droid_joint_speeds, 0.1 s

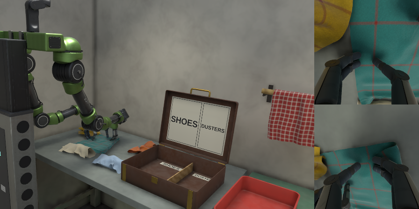R joints -11 25 65 54 -81 97, 608 9 803, 0 25 -97, 0 -97 -25, 26, tips 0 -22 145, 12 21 147, -12 21 146. L joints -5 8 93 40 -95 101, 515 114 797, 1 1 -100, 0 -100 -1, 26, tips 0 22 145, 12 -21 147, -12 -21 146. Torso joints 617. Base. Camera -783 -1378 1532, 80 56 -23, 58 -81 5

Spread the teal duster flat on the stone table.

[0.08, 0.05, -0.08, 0.01, -0.05, -0.07, 0.79, 0.000, 0.000, 0.000, 0.000, 0.000, 0.000, 0.000, 0.000, 0.000, 0.00, 0.00, 0.00, 0.00, 0.00, 0.00, 0.78, 0.000, 0.000, 0.000, 0.000, 0.000, 0.000, 0.000, 0.000, 0.000, 0.000, 0.000, 0.000, 0.00]
